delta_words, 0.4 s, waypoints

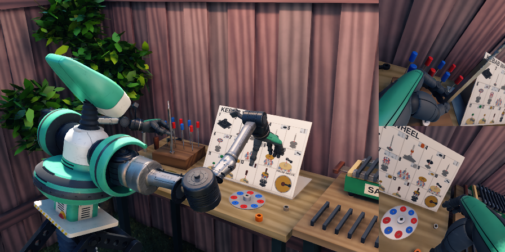R 232 647 1339, -12 99 12, 74 1 67, 96, tips 15 -12 123, 21 106 124, 4 106 125, -13 107 122, -28 104 102. L -128 723 1819, 79 38 -49, -52 0 -85, 4, tips 15 -35 125, 26 -53 127, 6 -55 125, -10 -41 58, -22 -41 53. Base. Camera 888, -2 36 93, 100 5 0

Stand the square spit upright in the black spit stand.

R near 1 L right 15 up 55 near 23 tipaway 0 close 4t502477491i495514494m499509495r500500499l500499498 B500500500
